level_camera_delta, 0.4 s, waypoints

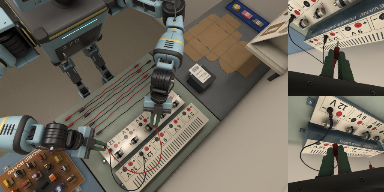R -120 747 73, 63 77 -8, 12 1 99, 10. L 96 716 166, -5 77 -64, 100 0 -8, 10. Base. Camera 923, 7 92 38, 100 -7 0

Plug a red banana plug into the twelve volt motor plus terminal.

R532528522496529485490 L477507422484473499490 B500500500
